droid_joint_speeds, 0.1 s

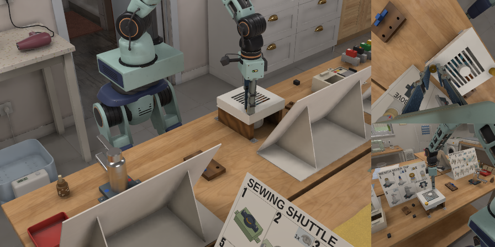R joints -38 32 -25 104 19 48 119, 491 150 128, 0 1 -100, -90 44 0, 21. Torso joints 418. Base. Camera 1465 -778 921, -70 48 -54, 59 81 -5

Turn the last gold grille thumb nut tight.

[-0.08, 0.01, -0.10, 0.01, 0.07, 0.00, 0.33, 1.00, 0.000, 0.000, 0.000, 0.00]
